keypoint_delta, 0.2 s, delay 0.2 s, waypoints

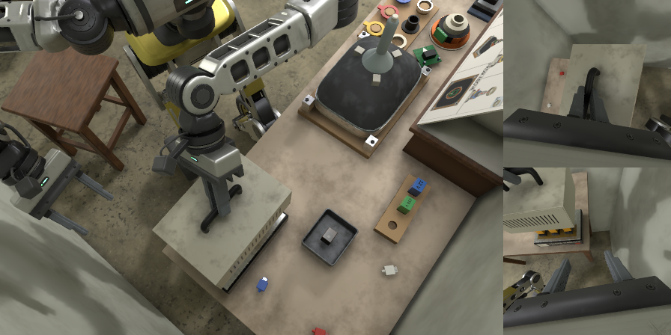R -325 679 186, 55 77 -33, -50 0 -86, 63. L -87 637 183, 10 81 -58, -68 48 56, 12. Base. Camera 1620, -5 93 37, 100 5 0

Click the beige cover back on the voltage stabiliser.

R499499500503501504498500496 L497518499510494493494506507 B500500500
